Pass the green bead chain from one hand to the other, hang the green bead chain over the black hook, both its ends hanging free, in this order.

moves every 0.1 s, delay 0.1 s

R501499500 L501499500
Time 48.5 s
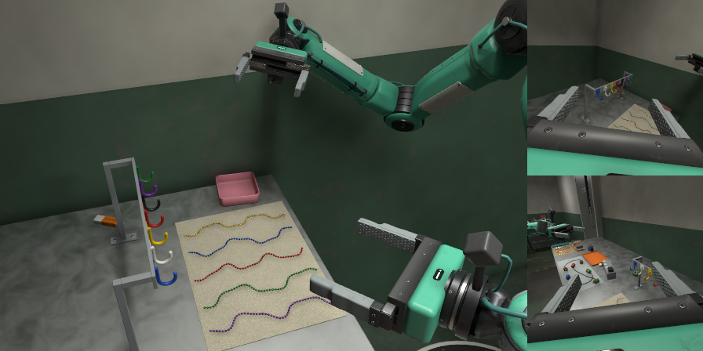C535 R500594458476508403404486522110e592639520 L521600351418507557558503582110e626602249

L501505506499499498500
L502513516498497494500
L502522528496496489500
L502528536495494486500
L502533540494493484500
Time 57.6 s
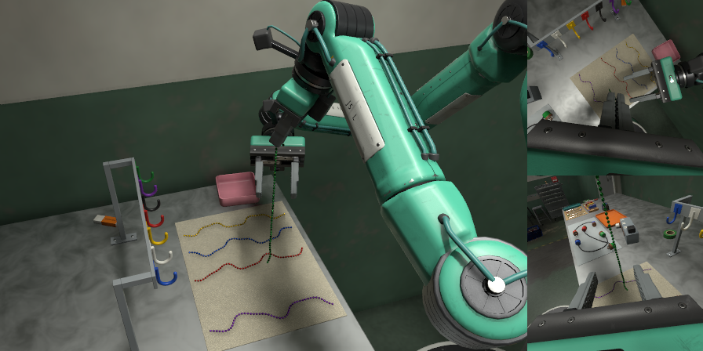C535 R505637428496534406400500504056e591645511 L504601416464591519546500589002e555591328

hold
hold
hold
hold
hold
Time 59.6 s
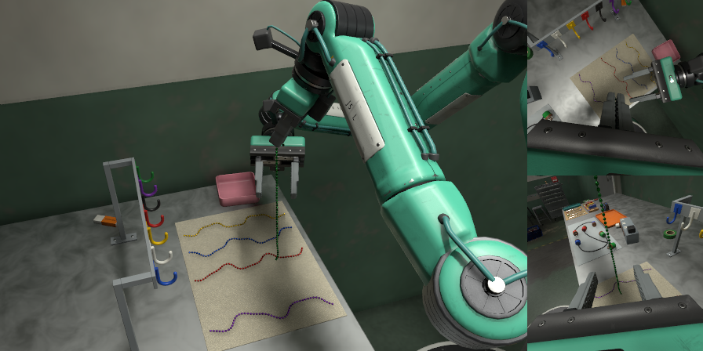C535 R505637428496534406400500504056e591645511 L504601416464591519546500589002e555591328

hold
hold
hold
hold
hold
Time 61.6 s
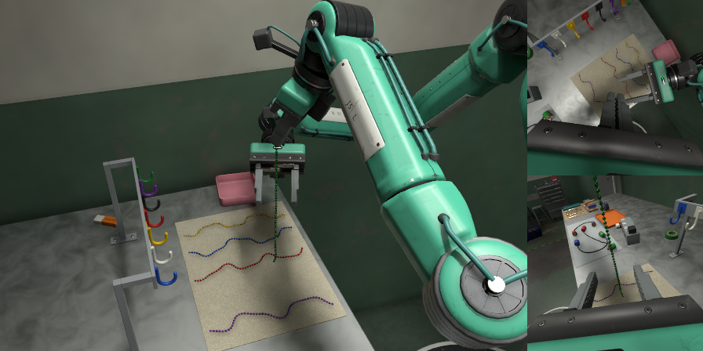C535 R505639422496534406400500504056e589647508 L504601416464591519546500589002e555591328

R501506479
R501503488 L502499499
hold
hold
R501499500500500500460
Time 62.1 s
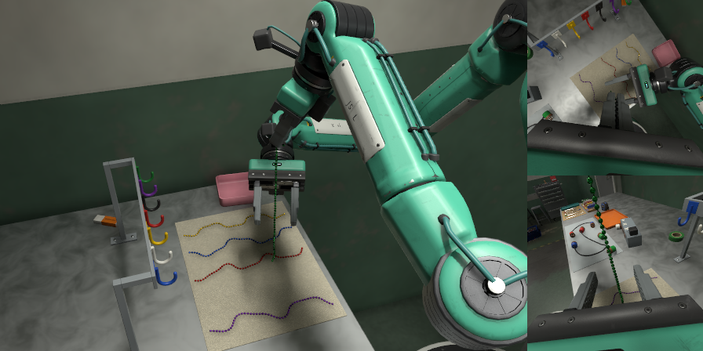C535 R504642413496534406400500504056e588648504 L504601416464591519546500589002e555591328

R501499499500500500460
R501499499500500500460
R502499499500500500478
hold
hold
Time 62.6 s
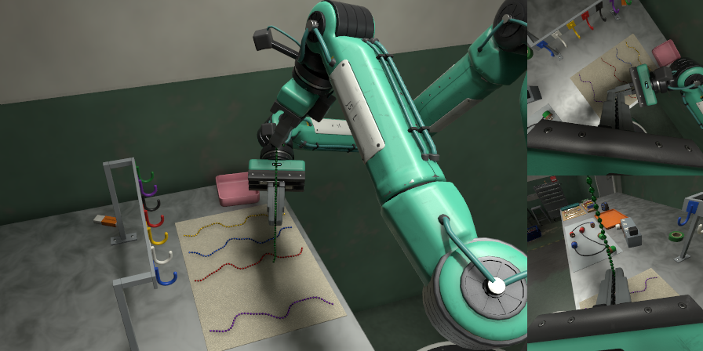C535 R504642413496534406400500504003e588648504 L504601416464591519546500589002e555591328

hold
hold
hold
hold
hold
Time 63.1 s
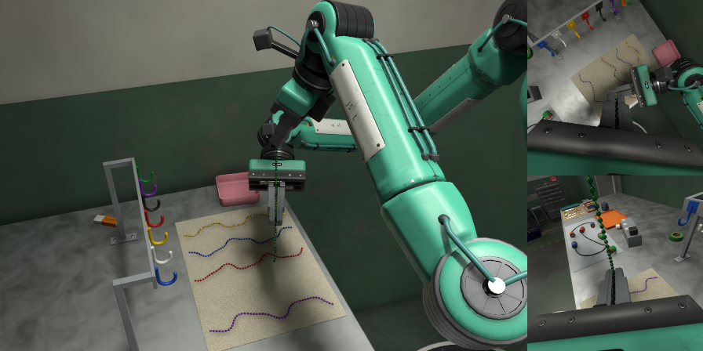C535 R504642413496534406400500504003e588648504 L504601416464591519546500589002e555591328

L501508490
L501517479
L500527470
L500534468
L500540473
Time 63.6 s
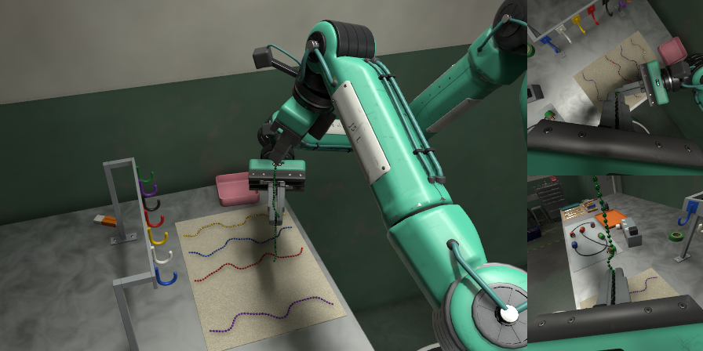C535 R504642413496534406400500504003e588648504 L504607409463591519546500589002e557596321

L501543480
L501545484e516527485
L501546485
L501541487
L501532490500500500520
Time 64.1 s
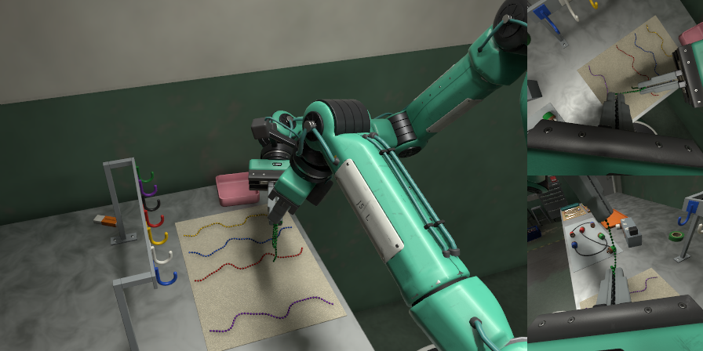C535 R504642413496534406400500504003e588649504 L504630398464591519546500589002e565609310

L501518494
L501505498
hold
R500499500501500501500 L502498498
R496499501504499502500 L505496491
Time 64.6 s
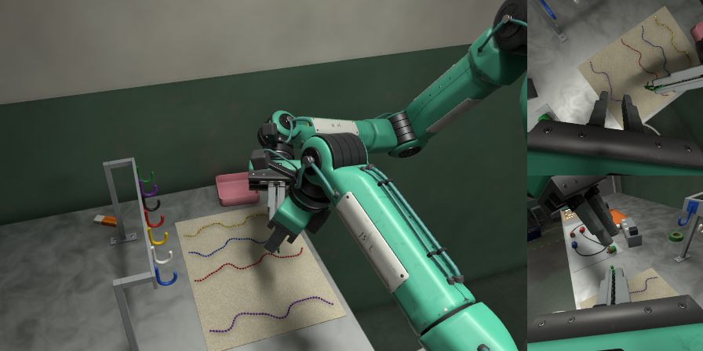C535 R504642413496534406400500504003e588649504 L504639396464591519546500589022e568613308

R490498503508499504500 L509494482500500500540
R484498505512499506500 L513491472500500500540
R481498507515499507500 L516489466500500500533
R479498508517499507500 L518487462
R478498510518499507500e472482501 L519487460e519499467
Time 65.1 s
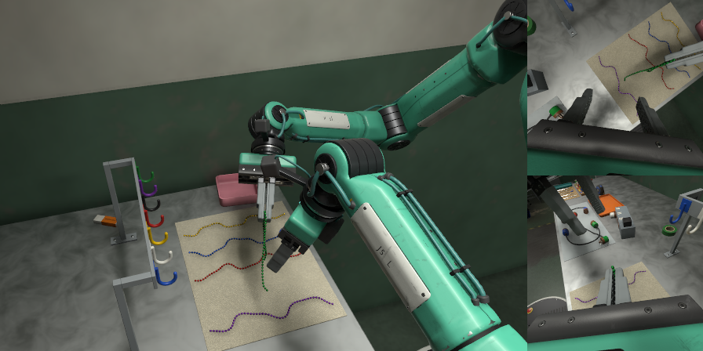C535 R498642415495548413400492502003e580643506 L508636386464591518546500589070e572612298

R478498510518499508500 L518487461
R477498510518499508500 L517489463
R476497510518499508500 L515490470
R477497510518499508500 L512492477
R477497510518499508500 L507495488
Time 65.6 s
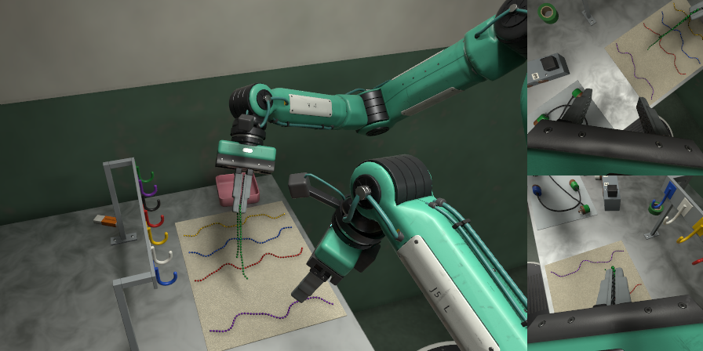C535 R486642421488572432402480495003e566633507 L517630367464591518546500589070e582611282

R476497511518500508500 L503498495
R476496511517499508500
R476496512518499508500
R477495511518499508500 L501499500
R477495511518499508500
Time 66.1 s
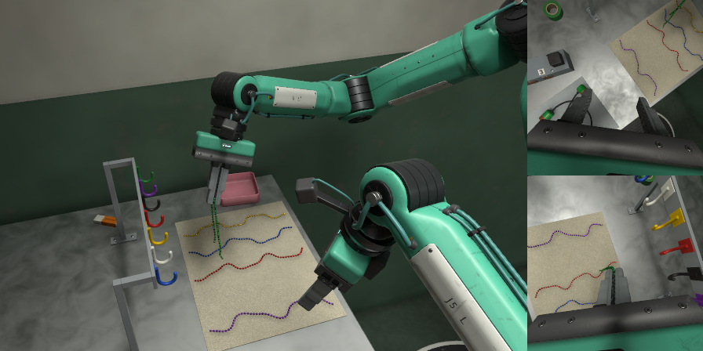C535 R473641426478588457406469485003e554623504 L518629364464591518546500589070e584610279

R478495510517499508500e483487487
R479495510516499508500
R482495508514499507500
R486495507511500505500
R493497503506500503500
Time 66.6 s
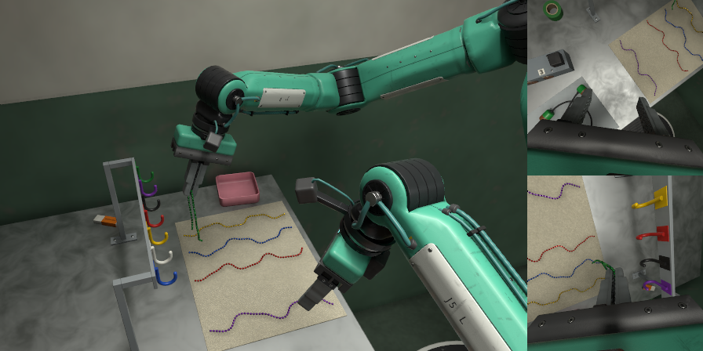C535 R461639432466593483411463474003e546616500 L518629364464591518546500589070e584610279

hold
hold
hold
hold
R501499500
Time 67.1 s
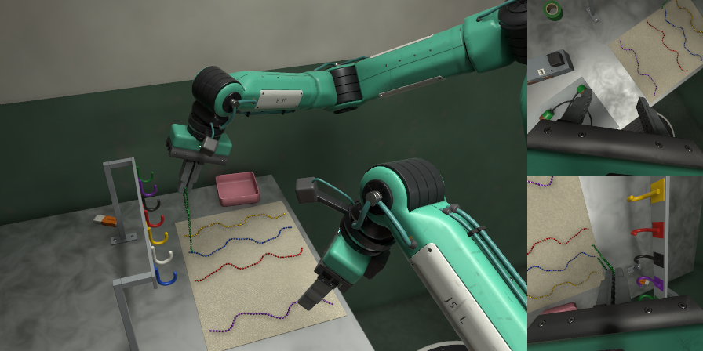C535 R459638433464593488412462472003e545615499 L518629364464591518546500589070e584610279

hold
hold
hold
hold
hold
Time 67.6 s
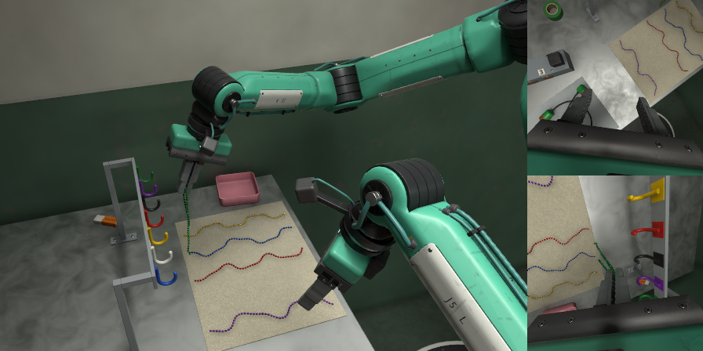C535 R459638433464593488412462472003e545615499 L518629364464591518546500589070e584610279

hold
hold
hold
hold
hold
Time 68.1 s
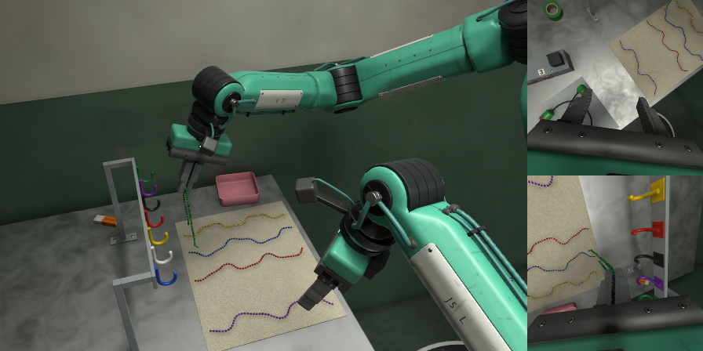C535 R459638433464593488412462472003e545615499 L518629364464591518546500589070e584610279

hold
hold
hold
hold
hold
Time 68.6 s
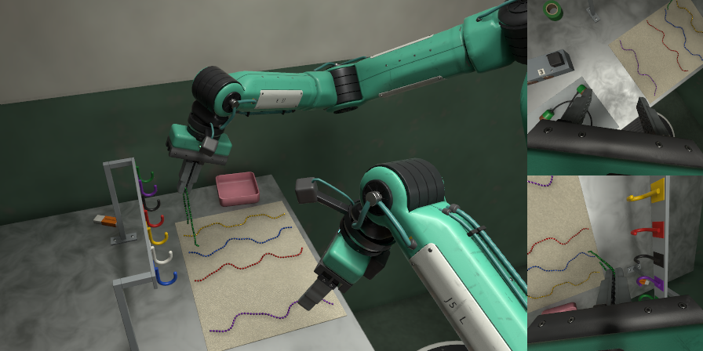C535 R459638433464593488412462472003e545615499 L518629364464591518546500589070e584610279

hold
hold
hold
hold
hold
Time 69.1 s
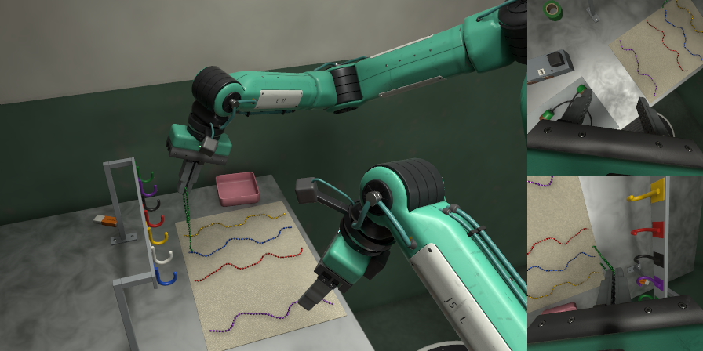C535 R459638433464593488412462472003e545615499 L518629364464591518546500589070e584610279

hold
hold
hold
hold
hold
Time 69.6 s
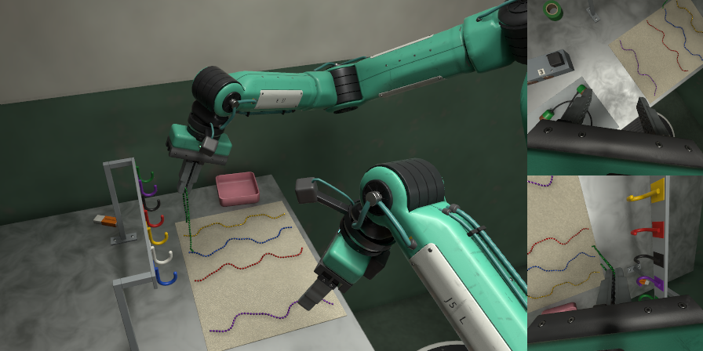C535 R459638433464593488412462472003e545615499 L518629364464591518546500589070e584610279

hold
hold
hold
hold
hold
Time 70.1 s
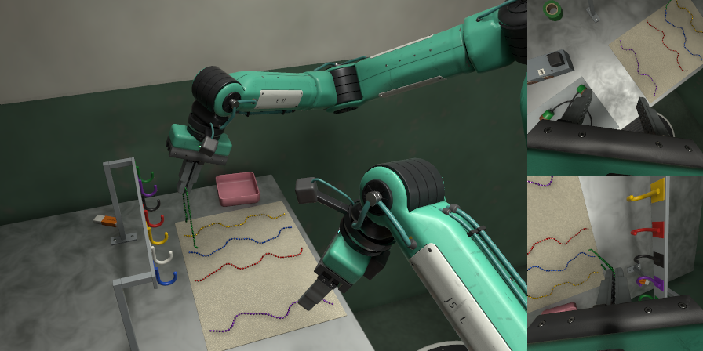C535 R459638433464593488412462472003e545615499 L518629364464591518546500589070e584610279

hold
hold
hold
hold
hold
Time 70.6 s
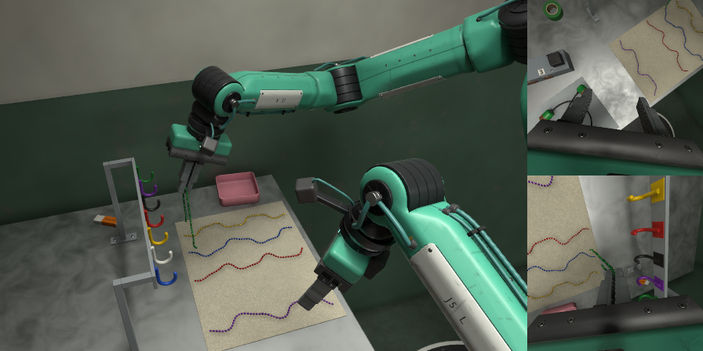C535 R459638433464593488412462472003e545615499 L518629364464591518546500589070e584610279

hold
hold
hold
hold
hold
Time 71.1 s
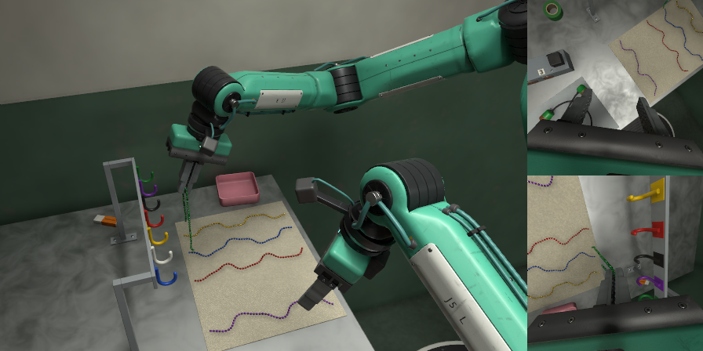C535 R459638433464593488412462472003e545615499 L518629364464591518546500589070e584610279

hold
hold
hold
R486497496
R472495492
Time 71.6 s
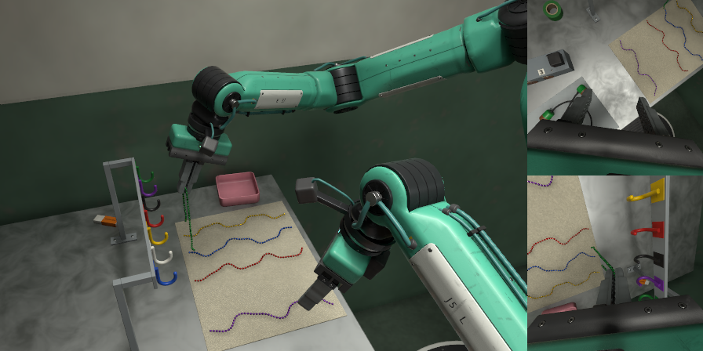C535 R459638433464593488412462472003e545615499 L518629364464591518546500589070e584610279

R469496490
R475498491501499500500
R484499497
R489499503500500501500
R492502509
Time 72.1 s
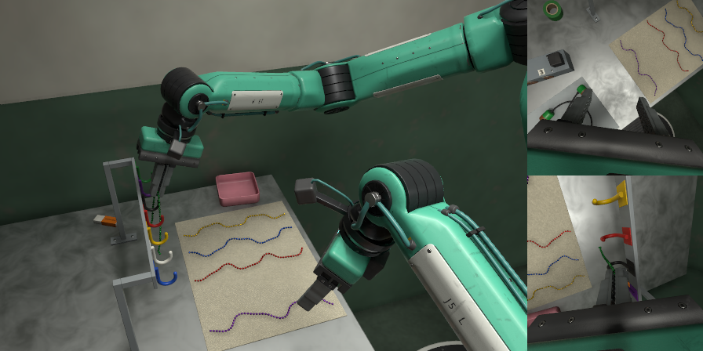C535 R445638429465593489412463471003e538610489 L518629364464591518546500589070e584610279

R493505513
R495512511
R498518506e502508495
R500519501
R501516499
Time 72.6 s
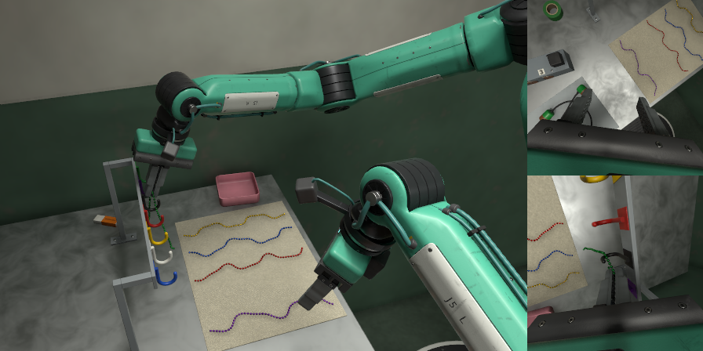C535 R442643434464593488412463471003e539611490 L518629364464591518546500589070e584610279

R502509499
hold
R501498500
R501499500
hold
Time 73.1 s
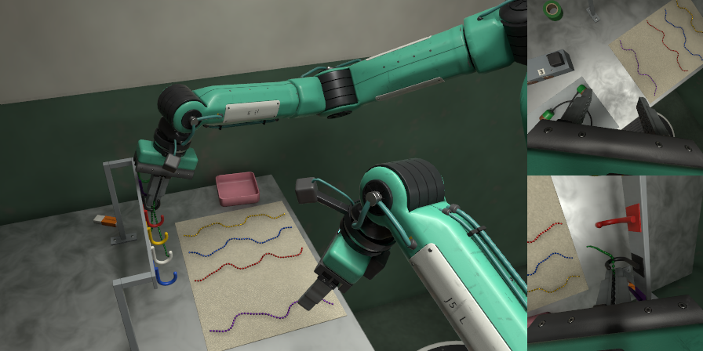C535 R442647434464593488412462471003e540613489 L518629364464591518546500589070e584610279

hold
hold
hold
hold
hold
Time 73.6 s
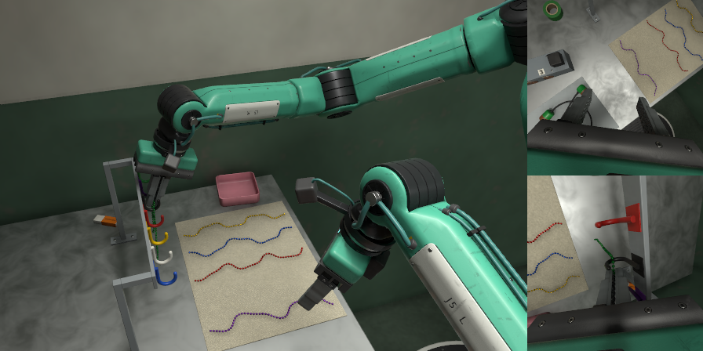C535 R442648434464593488412462471003e540613489 L518629364464591518546500589070e584610279

hold
R501498500500500500513
hold
hold
hold
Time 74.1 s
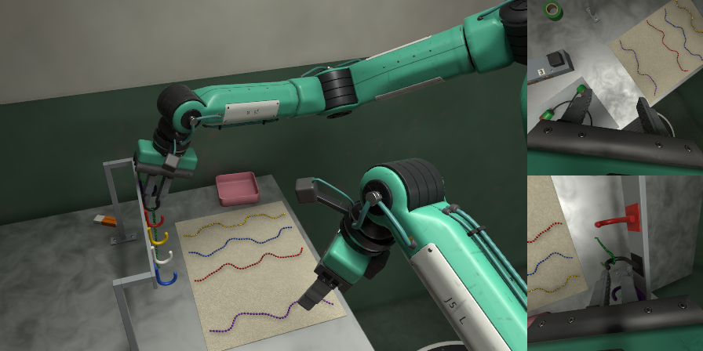C535 R442647434464593488412462471015e540613489 L518629364464591518546500589070e584610279

hold
R503494500
R506488501
R511481503
R516477505
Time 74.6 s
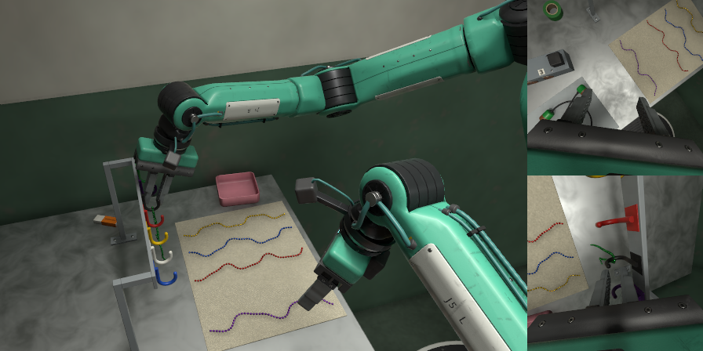C535 R442646434464593488412463471016e540612490 L518629364464591518546500589070e584610279

R522477507
R527478509500500500540
R532482509500500500540
R535485510500500499540e513505520
R532489510500500499522
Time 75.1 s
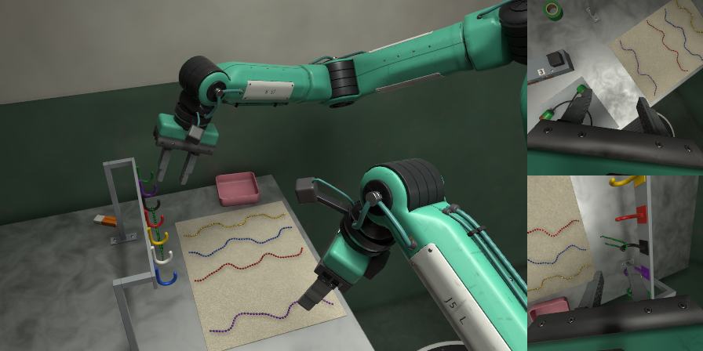C535 R454635438464592488412462471047e544611501 L518629364464591518546500589070e584610279

R525492508
R516495504
R508498501
hold
hold
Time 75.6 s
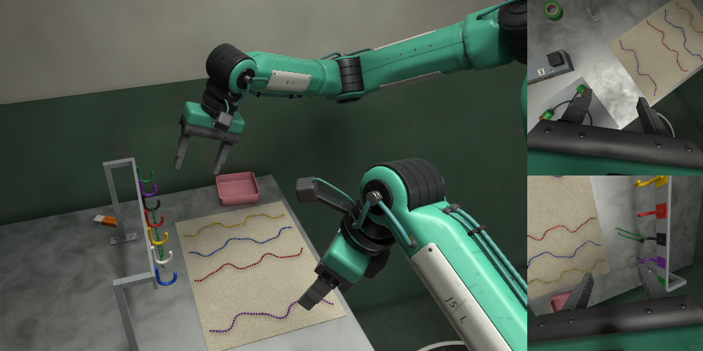C535 R465631441464593488412462471069e548613508 L518629364464591518546500589070e584610279

hold
hold
hold
hold
hold
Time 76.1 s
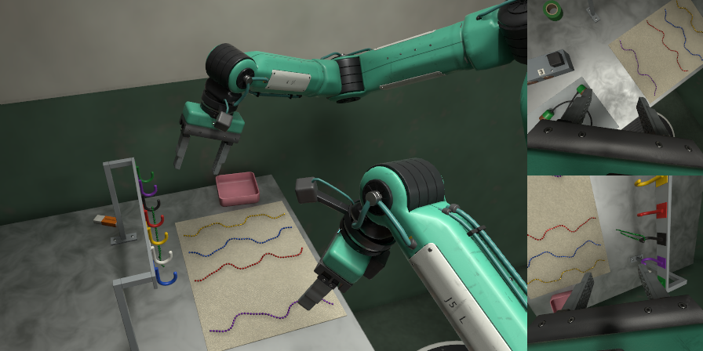C535 R465631441465593488412463471069e548613508 L518629364464591518546500589070e584610279

hold
hold
hold
hold
hold
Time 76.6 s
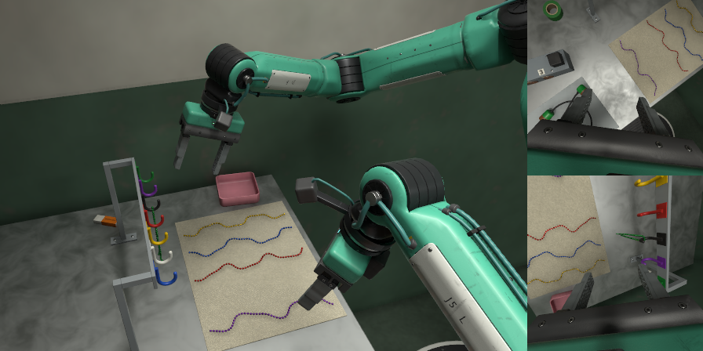C535 R465631441465593488412463471069e548613508 L518629364464591518546500589070e584610279

hold
hold
hold
hold
hold
